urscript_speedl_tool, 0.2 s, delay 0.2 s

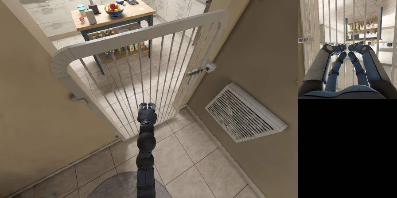R -8 551 291, 0 50 87, -71 -61 36, 12, tips 0 -14 146, 14 0 147, 0 14 146, -14 0 147. Base. Head 0 58. Camera 994, 0 85 53, 100 0 0

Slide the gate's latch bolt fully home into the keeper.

speedl(in_tool([0.000, 0.000, 0.000, 0.00, 0.00, 0.00]), a=5)
rq_move(233)
set_thumb([0.000, 0.000, 0.000])
set_index([0.000, 0.000, 0.000])
set_middle([0.000, 0.000, 0.000])
set_ring([0.000, 0.000, 0.000])
set_base([0.067, -0.240, 0.08])
set_head([0.00, 0.00])
